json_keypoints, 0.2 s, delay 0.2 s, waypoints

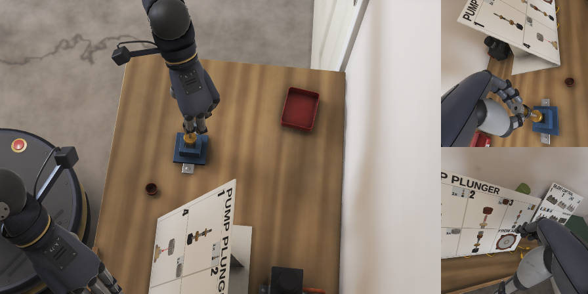R 622 -8 311, 0 0 -100, 100 0 0, 96, tips 15 -12 123, 21 106 124, 4 106 125, -13 107 122, -28 104 102. L 513 343 148, -1 1 -100, -91 42 1, 13, tips 15 -33 124, 24 -62 125, 6 -61 125, -10 -40 58, -21 -39 53. Base. Camera 927 -73 1360, -25 31 -92, 77 64 1
{"right": {"points": [622.0, -7.9, 431.4, 563.9, -8.0, 311.5, 679.9, -8.0, 311.4], "thumb": [14.9, -12.0, 123.1], "index": [21.1, 105.6, 124.2], "middle": [3.9, 106.3, 125.3], "ring": [-12.5, 106.7, 121.6], "little": [-28.2, 104.4, 102.2]}, "left": {"points": [514.2, 342.2, 268.1, 497.9, 349.9, 148.3, 527.9, 335.9, 147.9], "thumb": [14.7, -33.1, 123.6], "index": [23.6, -61.8, 124.7], "middle": [5.6, -60.7, 124.7], "ring": [-9.5, -40.4, 58.4], "little": [-21.0, -39.2, 53.5]}, "base": [0.0, 0.0, 0.000]}

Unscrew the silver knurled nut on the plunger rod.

{"right": {"points": [622.0, -7.9, 431.4, 564.0, -7.8, 311.4, 680.0, -7.9, 311.3]}, "left": {"points": [513.8, 342.2, 268.8, 503.3, 339.4, 148.8, 522.9, 344.9, 148.7], "thumb": [16.7, -44.3, 120.4], "index": [22.8, -56.5, 122.9], "middle": [5.4, -54.8, 122.5], "ring": [-9.6, -41.3, 56.8], "little": [-20.9, -40.0, 52.6]}, "base": [0.0, 0.0, -0.001]}
